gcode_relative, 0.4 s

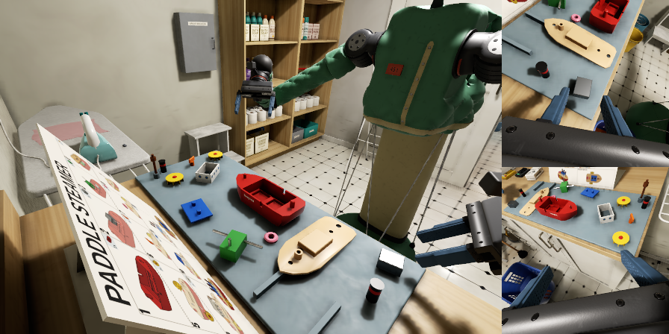R 704 -245 1049, 59 52 -63, 67 -75 1, 110. L 815 383 980, 23 -65 -72, -94 -35 1, 52. Camera 1235 442 1300, -53 -70 -48, -80 60 1

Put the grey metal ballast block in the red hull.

T1 G91 G1 X45.9 Y63.4 Z42.8 A-2.1 B2.7 C-0.1 S110.0
T2 G91 G1 X4.4 Y-2.3 Z-9.1 A0.5 B-0.4 C-1.3 S51.5
